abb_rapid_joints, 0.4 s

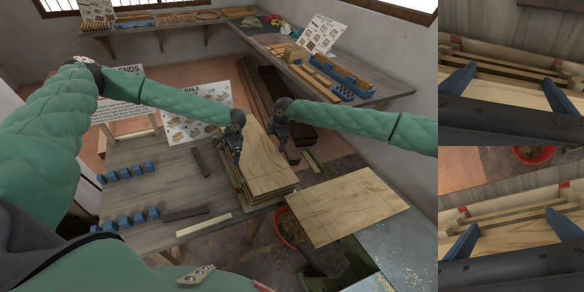R joints 78 31 -100 93 77 -75 -59, 795 -76 912, 1 -2 -100, -83 -56 1, 110. L joints 83 39 -110 111 74 -71 21, 666 114 912, 0 2 -100, 83 56 1, 110. Torso joints 825. Base. Head 16 49. Camera 142 21 1581, 63 18 -76, 27 -96 0
T_ROB_R: MoveAbsJ [77.9,30.8,-99.9,92.8,76.9,-75.3,-59.5], vmax, fine, tool0;
T_ROB_R: g_MoveTo 110.0;
T_ROB_L: MoveAbsJ [82.9,38.7,-109.7,111.4,74.5,-71.1,21.0], vmax, fine, tool0;
T_ROB_L: g_MoveTo 110.0;
Set_torso [825.3];
Set_base [0.0,0.0,0.0];
Set_head [15.9,48.8];

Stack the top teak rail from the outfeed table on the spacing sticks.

T_ROB_R: MoveAbsJ [78.7,32.1,-98.4,93.3,78.8,-75.8,-61.1], vmax, fine, tool0;
T_ROB_L: MoveAbsJ [84.0,41.3,-109.1,114.2,75.1,-70.9,20.8], vmax, fine, tool0;
Set_torso [824.1];
Set_head [15.8,48.7];
